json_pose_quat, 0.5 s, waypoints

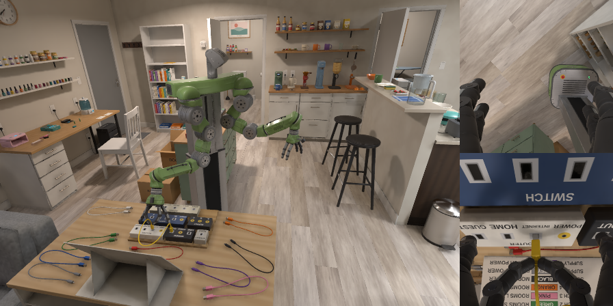R 215 -565 867, 37 -41 -84, 72 69 -1, 126, tips 18 -83 143, 18 82 143, -18 8 145, -18 -9 145. L 362 386 1024, 0 0 -100, 0 -100 0, 126, tips 18 74 147, 18 -74 147, -18 -74 147, -18 74 147. Base. Camera 1344 -870 1775, -73 54 -43, 61 79 -4
{"right": {"position": [0.215, -0.565, 0.867], "rotation": [0.260, 0.375, 0.882, -0.119], "gripper": 0.126, "thumb": [0.018, -0.083, 0.143], "index": [0.018, 0.082, 0.143], "middle": [-0.018, 0.008, 0.145], "ring": [-0.018, -0.009, 0.145]}, "left": {"position": [0.362, 0.386, 1.024], "rotation": [0.000, 1.000, 0.000, -0.001], "gripper": 0.126, "thumb": [0.018, 0.074, 0.147], "index": [0.018, -0.074, 0.147], "middle": [-0.018, -0.074, 0.147], "ring": [-0.018, 0.074, 0.147]}, "base": [0.000, 0.000, 0.000]}

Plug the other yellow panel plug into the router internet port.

{"right": {"position": [0.214, -0.564, 0.861], "rotation": [0.257, 0.376, 0.882, -0.118], "thumb": [0.018, -0.083, 0.142], "index": [0.018, 0.083, 0.143], "middle": [-0.018, -0.006, 0.138], "ring": [-0.018, 0.008, 0.137]}}
